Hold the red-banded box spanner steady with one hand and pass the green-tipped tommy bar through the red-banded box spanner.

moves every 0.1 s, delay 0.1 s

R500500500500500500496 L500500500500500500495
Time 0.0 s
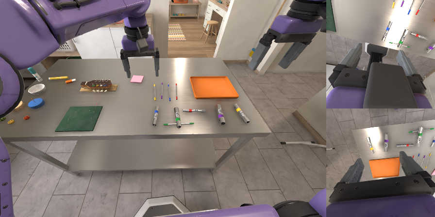C548 R582551340500600500400500490094e612531270 L480566351500600500600500509094e443518276

R498501500500498500500 L500501499500500499500
R496504500500494500496 L501503498500500497495
R490509501500487500500 L502506497501500494500
R485514501500480500497 L503509496501500490495
R479520502500472500500 L505513494501500486500
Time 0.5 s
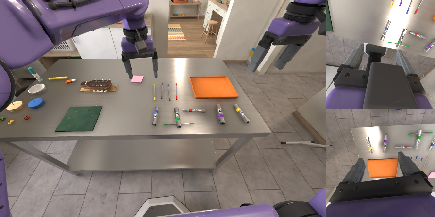C548 R580554341500600500403500478083e612532271 L481568351506600501599494509079e440517275

R475524502500466500496 L505515493502500482495
R472527503500463500500 L506517492502500480500
R471528503500461500496 L506517492502500480495
R470528503500460500500 L507517491502500480500
R470528503500460501497 L507517492502500480495
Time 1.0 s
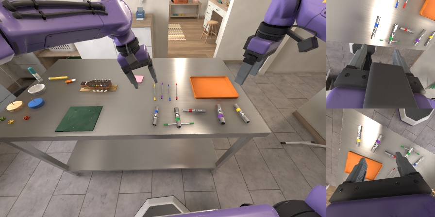C549 R574566340501600500424500435075e616537271 L487576346530595503595470509069e433517271

R471528503500460501500 L507517491502500479500
R471528503500461501496 L507517491502500479496
R471528503500461500500 L506516492502500480500
R470528503500461500496 L506516492502500480495
R471529503500460500500 L506515492502500480500
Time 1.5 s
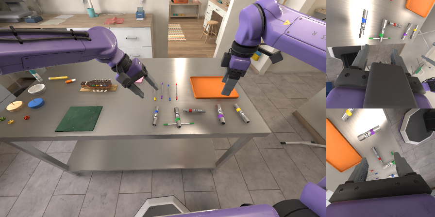C549 R561578341501600500473500404064e614539277 L490584342557582506582443507055e417520269

R471528502500460501496 L506516491502500479495
R471528502500460501500 L505516491501500479500
R471528503500460501496 L505515491501500479495
R471529503501460501500 L505515491502500480500
R470529503501461501497 L505515491502500480495
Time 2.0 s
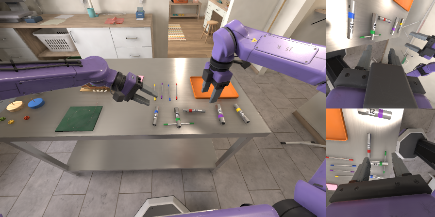C549 R549590343500600500532499405056e609541284 L493590339579561507561421506045e402531271

R471528503500461501500 L505515491502500480500
R471528503500461500496 L504514491502500480495
R471528503500460500500 L503514492502500480500
R471528503500460500496 L503515492502500479495
R471528503500460501500 L503515492502500479500
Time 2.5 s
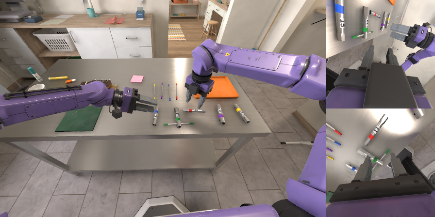C549 R536603344501600500579499439045e603543291 L495597335593535509535406503030e390550272

R471528503500460501500 L503514491502500479500
R472527502501463501500 L502513492502500481500
R475524502501467501500 L501512493501499483500
R480519502501473500500 L501510494501499486500
R486514501500480500500 L501507495501500489500
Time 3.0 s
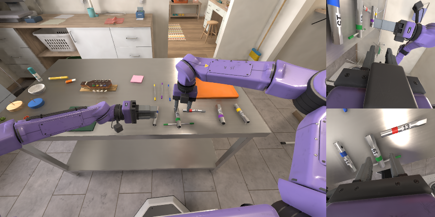C549 R525614345500600500599500490045e594546298 L496603332599508509508400501030e384570272

R492509501500488500500
L501502499500500497500
R499501500
hold
hold
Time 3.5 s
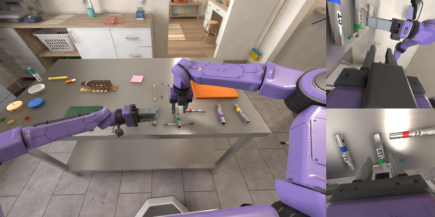C549 R522617345500600500600500504045e591548300 L496604331600500510500400500030e383577271

hold
R500503500
R500508500
R500515500
R500520500
R500524501
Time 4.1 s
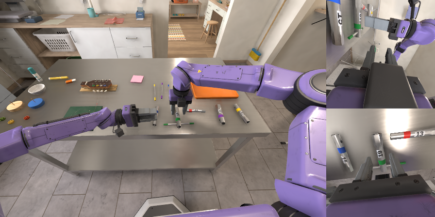C549 R522621345500600500600500504045e591550301 L496604331600500510500400500030e383577271

R499525501
R499521501
R500515500
R500508500
hold
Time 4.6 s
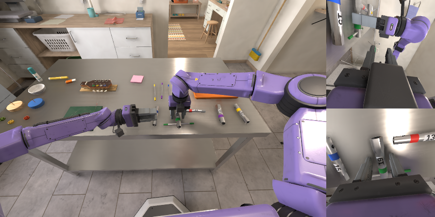C549 R521629346500600500600500504045e590553303 L496604331600500510500400500030e383577271

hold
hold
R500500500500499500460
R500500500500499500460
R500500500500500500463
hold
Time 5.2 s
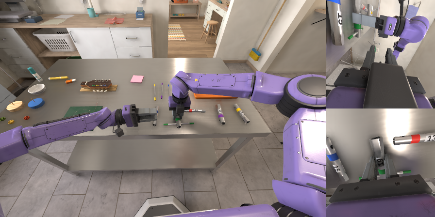C549 R521629346500600500600500505023e590553303 L496604331600500510500400500030e383577271

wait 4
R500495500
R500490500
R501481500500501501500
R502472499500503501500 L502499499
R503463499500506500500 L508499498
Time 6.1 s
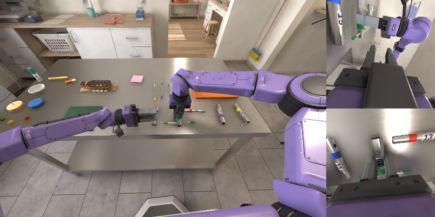C549 R522624346499600500600501503024e591551301 L496604331600500510500400500030e383577271

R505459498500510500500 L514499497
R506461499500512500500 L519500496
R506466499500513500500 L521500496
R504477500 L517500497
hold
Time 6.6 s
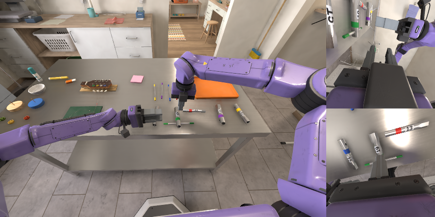C549 R524609345499600501599501488000e593545298 L504604330600500509500400500030e386578275

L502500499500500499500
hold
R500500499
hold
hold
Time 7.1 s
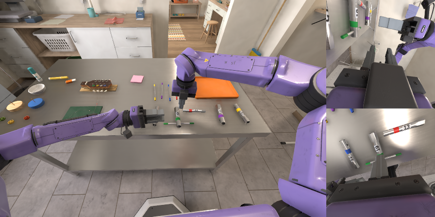C549 R524608345499600500599501487000e593544298 L504604329600500509499400500030e386579275

hold
R499503500500499500520
R499506501500498500540
R498512501500495500500
R497516502500494500506
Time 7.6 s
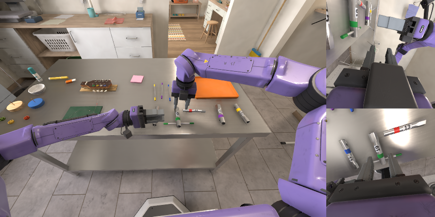C549 R524609345499600500599501488040e593545298 L504604329600499509499400500030e386579275

R496522502500492500500
R495526502500492500500
R496529502500492500500
R497530502500494500500
R499529501
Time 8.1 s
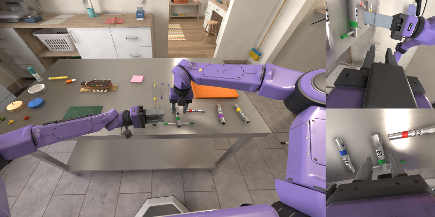C549 R522620346500600500600500500045e591549300 L504604329600500509500400500030e386579275

R499526500500498500500
R499519500
R500514499
R500507500
hold
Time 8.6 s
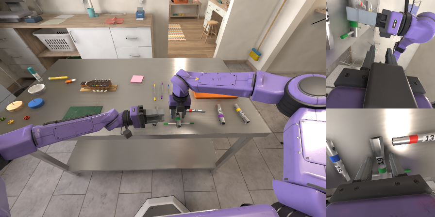C549 R522629346500600500600500502045e590553302 L504604329600500509500400500030e386579275

hold
R500500500500500500460
R500500500500500500460
R500500500500500500473
hold
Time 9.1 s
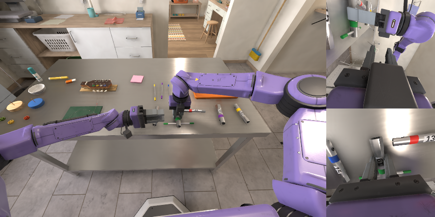C549 R522629347500600500600500502023e590553303 L504604329600500509499400500030e386579275

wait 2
R500496500
R500491500
R501481499500502500500
R501472499500503500500
R502463498500506500500
R504459497500509500500 L502500499
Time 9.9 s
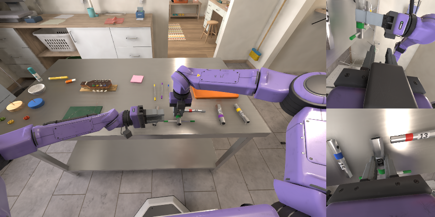C549 R522623346500600500600500500023e591551301 L504604329600499509499400500030e386579275

R505459497500511500500 L503500499
R506464497500511500500 L505500499
R505472498499509500500 L505500499
R503481498499507500500 L505500500
R501489499 L503500500500500501500
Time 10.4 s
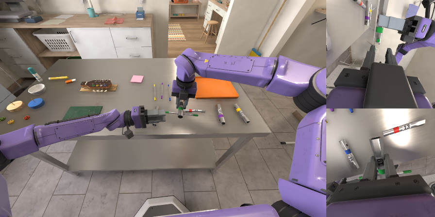C549 R524608345499600500599501485023e593545298 L506604329600499509499400500030e387579276

hold
hold
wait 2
L501500502
L504500504
L507499508
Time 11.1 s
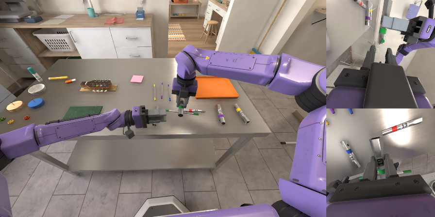C549 R524606345500600500599500483023e593543297 L506604329600500509500400500030e388579277

L511499512
L512500514
L513500514
L510500512
L507499509
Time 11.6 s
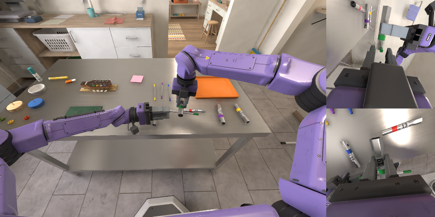C548 R520604347500600500599500484023e589542299 L506602336600500509500400500030e388577282

L504500505
hold
hold
hold
L500500500500500499470
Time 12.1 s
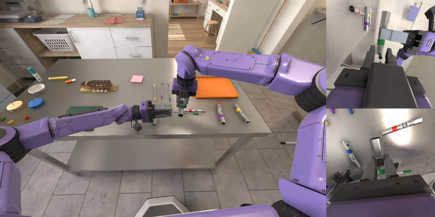C549 R524606345500600500599500483023e593543297 L513604336600500509500400500030e394579282

hold
hold
hold
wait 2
L496499500
L491499501
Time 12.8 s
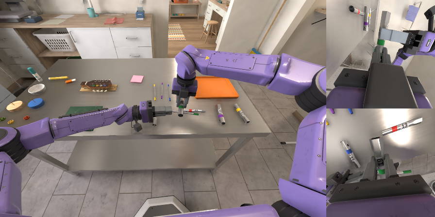C549 R524606345500600500599500483023e593543297 L513604336600499509499400500007e394580282

L482499502
L475500504
L467500505
L462500506
L459500507
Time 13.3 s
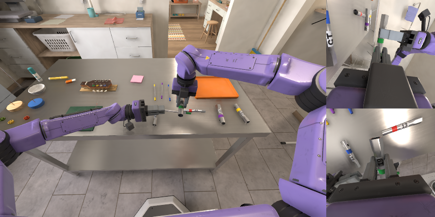C548 R520604347499600500599500484023e589542299 L499602340600500510500400500007e386576281

L458500507
L458500507
L459499506
L462500506
L466500505
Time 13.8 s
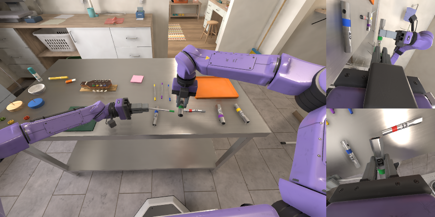C549 R524606345499600500599500483023e593543297 L484604341600500509500400500007e383576271

L474499504
L482499503
hold
hold
L499500500
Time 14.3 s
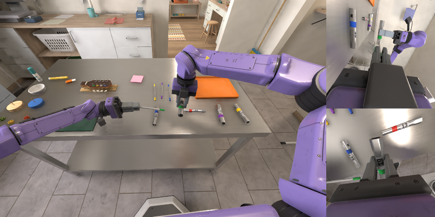C549 R524606345500600500599500483023e593543297 L476604342600500509500400500007e382576269

hold
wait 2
R500504500500498500500
R499509500500496499500
R497518500500493499500
R495525501500490500500
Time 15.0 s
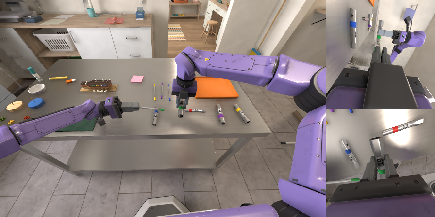C549 R524608345500600500599500486023e593544298 L476604343600500509500400500007e382576269

R495533501500488500500
R495537501501487500500
R497537500501490500500
R497532500501493500500
R499525500
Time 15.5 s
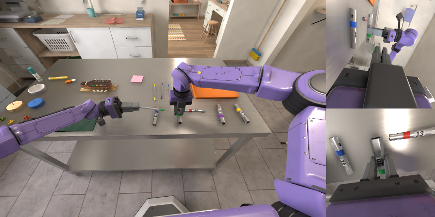C549 R522622346501600500600499502023e591549301 L476604342600500509500400500007e382576269

R499518500
R500512500
R500507500
hold
R500501499500500500522
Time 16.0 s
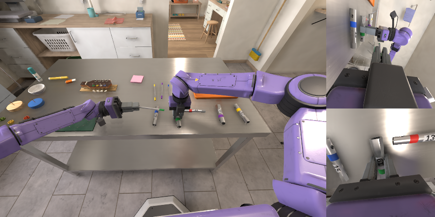C549 R522629346500600501600499504023e590553302 L476604342600500509500400500007e382576269

hold
hold
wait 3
R500495500
R501490500
R501482501500498500500
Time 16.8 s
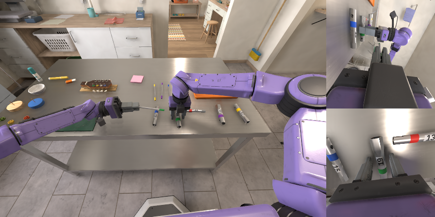C549 R522628346501600500600499504045e591552302 L476604343600500509500400500007e382576269

R502478501500496501497
R504477502501492501500
R507480503502488501500
R510486505503483501500
R512492506503480501497
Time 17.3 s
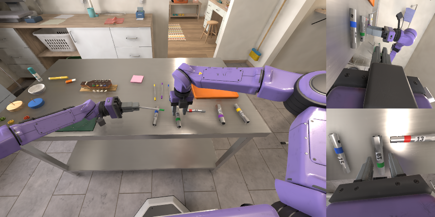C549 R523621346499600502599500512042e592549300 L476604342600500509500400500007e382576269

R512496506503478501500
R513498506504478501500
R513498506504477501500
R513498506504477502500
R513498506503477502500
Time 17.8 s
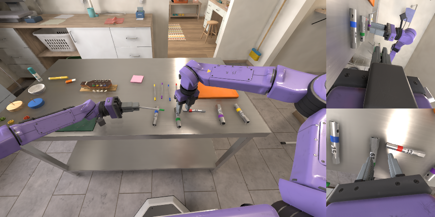C549 R529618349496600507589500546039e599549297 L476604342600500509500400500007e382576269

R513499506503477502500
R512499506503477503500
R512499506503477503500
R512498505503477503500
R512498505503477503500
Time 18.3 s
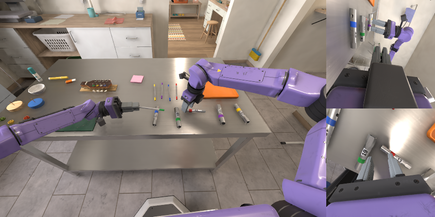C549 R534618352490599509571501571039e603550294 L476604342600500509500400500007e382576269

R513498505503477503500
R512498505502477504500
R513498505501478504500
R512498505501478504500
R512498505501477504500
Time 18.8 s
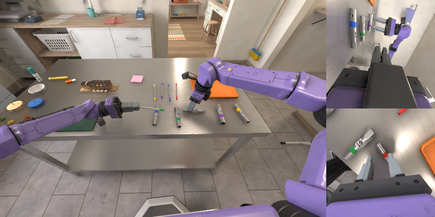C549 R539617354482598508543501590039e608553291 L476604343600500509500400500007e382576269

R512498504501477504500
R511499504501479503500
R510499503501482503500
R507499502501486502500
R505499502501490502500
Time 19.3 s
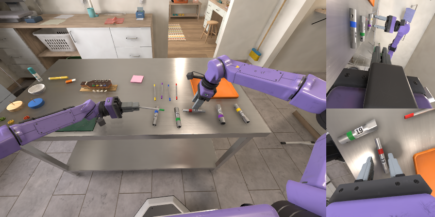C548 R539614358476597502512501599039e606553292 L472602344600500510500400500007e378574270

R503499501
hold
hold
hold
R500503500
R500508500
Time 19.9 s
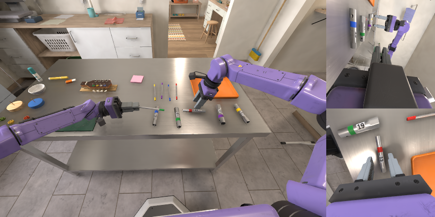C549 R545616356474596501503500600039e611555290 L476604343600500509500400500007e382576269

R500515499
R500521499
R500525499499500499500
R500525499
R500520500
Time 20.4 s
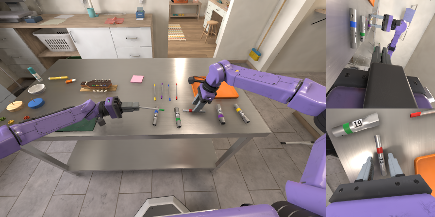C549 R545623356474597501503500600039e611557291 L476604343600500509500400500007e382576269

R500515500
hold
hold
hold
R500500499500500500461
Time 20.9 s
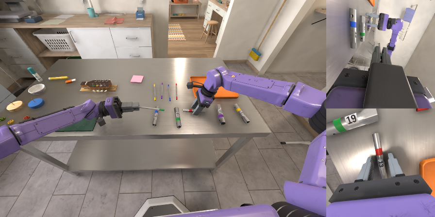C549 R545629356475597500503501600039e611559292 L476604342600500509500400500007e382576269

hold
hold
hold
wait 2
R500495500
R500490500 L500500501500499500500
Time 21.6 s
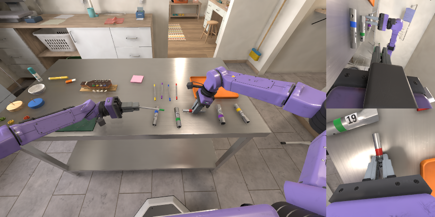C549 R545629356475597500503501600016e611559292 L476604342600500509500400500007e382576269

R499483500501502500500 L500500502500498500500
R497479498500504500500 L499500502500497500500
R493477497500508500500 L499499503500496500500
R490478496500512500500 L499499504500496500500
R487483495500516500500 L499499505500496500500
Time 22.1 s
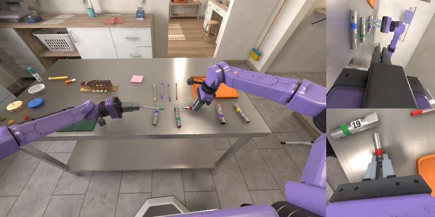C548 R539619357475597502509501600016e607554292 L471602345599500513500400500007e377574270

R485487494500519500500 L499500505500495500500
R483490493500521501500 L499500505500495500500
R482491492500522501500 L499500504500495500500
R482491492500522500500 L499499504500495500500
R483492493500522500500 L499499504500495500500
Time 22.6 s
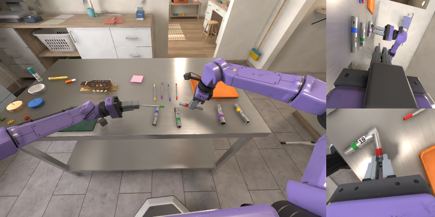C549 R537616353476597509538501593016e610554290 L475604346598500520500400500007e380576267

R483492493500522500500 L499500505500495500500
R483492493500522500500 L499500505500496500500
R483491493500522500500 L499500505500496500500
R483491492500522500500 L499499505500495500500
R484491492500522501500 L499499505500495500500
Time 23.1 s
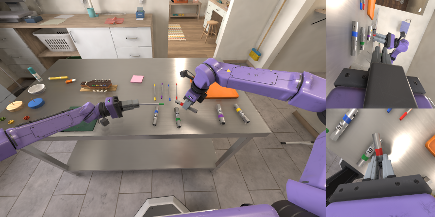C549 R530613350480597516563501577016e608551291 L475604348597500525500400500007e380576266

R484492492500522500500 L499499504500495500500
R484492492500522500500 L499500504500496500500
R483492492500522500500 L499500504500496500500
R483491492500522500500 L500500503500497500500
R483491492500522500500 L502500503500497500500
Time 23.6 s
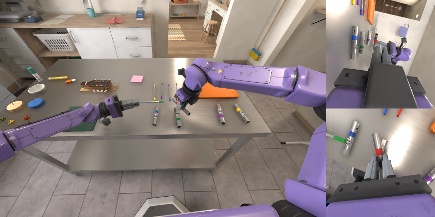C548 R519608349486597521585501553016e599545295 L470602351595500532500400500007e375575267

R484491492500522500500 L504500502
R484492492500522500500 L505500502
R485492493500520500500 L506499501
R487493494500517500500 L505499500
R490494495500513500500 L504499500
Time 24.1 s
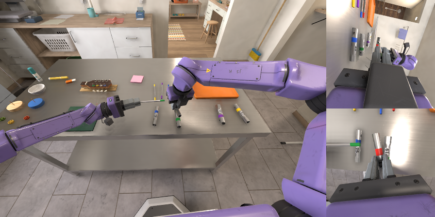C549 R516606343493597525597501523016e596542295 L476604351594501534500400500007e380577266

R493496496500509500500 L503500500
hold
R499499499500503500500
hold
hold
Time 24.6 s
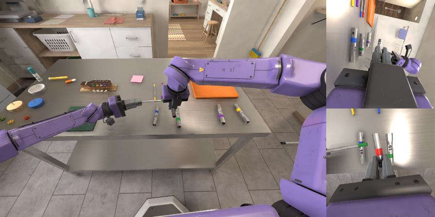C549 R514605342497597525600501509016e592540296 L477604351594500534500400500007e380577267

hold
L503499500
L507499500
L510499500500500499500
L511499501
L509499501
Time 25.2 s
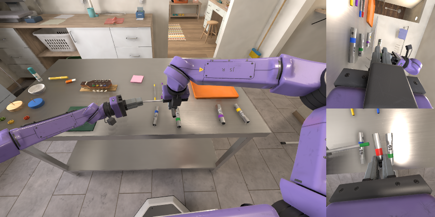C549 R514605342497597525600501509016e592540296 L479604351594500534500400500007e381577267

L506499501
L504499500
L503498500
L502500499
L501501500
